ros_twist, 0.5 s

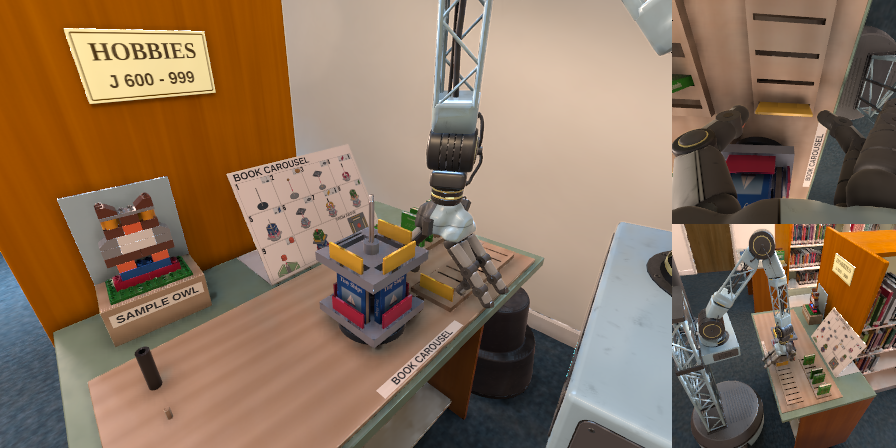R 437 -142 71, 0 1 -100, -99 11 0, 95, tips 0 -61 176, 30 125 157, 0 58 178, -30 125 157. Camera 182 450 499, 62 -66 -43, -74 -67 -5

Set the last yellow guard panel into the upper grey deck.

twist: {linear: {x: 0.000, y: 0.000, z: -0.022}, angular: {x: 0.00, y: 0.00, z: 0.00}}
gripper: {position: 0.066}
thumb: {thumb_x: 0.000, thumb_y: 0.017, thumb_z: 0.000}
index: {index_x: 0.000, index_y: 0.000, index_z: 0.000}
middle: {middle_x: 0.000, middle_y: -0.021, middle_z: 0.000}
ring: {ring_x: 0.000, ring_y: 0.000, ring_z: 0.000}
